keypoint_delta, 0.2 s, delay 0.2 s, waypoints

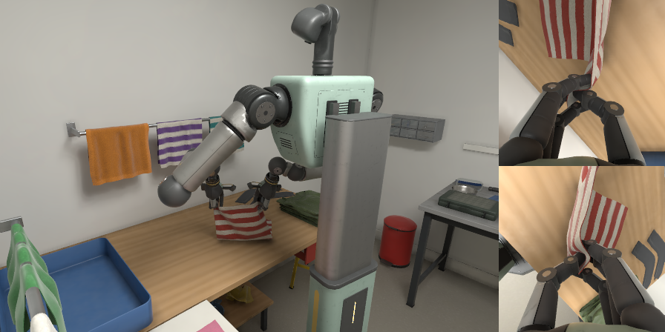R 50 579 1235, -29 91 29, -27 -36 89, 0, tips 0 -3 144, 23 -4 145, 0 9 149, -23 -12 139. L -148 580 1245, 2 92 40, -12 40 -91, 0, tips 0 -5 140, 23 7 142, 0 -14 151, -23 11 139. Base. Camera 1550, 0 30 95, 100 -1 0

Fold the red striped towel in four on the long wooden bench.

R504500509501499498500499498t500525483i500489493m500476489r500499499 L499500510498501496499497504t500484487i500506496m500530486r500500500 B500501500
